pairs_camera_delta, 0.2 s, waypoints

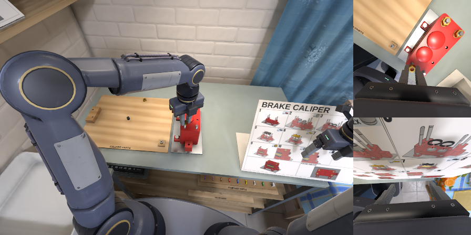R 494 129 534, -1 64 77, 100 6 -5, 92. L 33 13 603, 0 64 77, 90 -34 29, 16. Base. Head 12 50. Camera 1461, 0 -64 -77

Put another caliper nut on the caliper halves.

R: position x=+0 y=+0 z=+0 rotation rx=+0.0 ry=+0.0 rz=+0.0 | L: position x=+0 y=+6 z=+6 grip=-16 | base forward=+0 left=+0 turn_left=+0.0
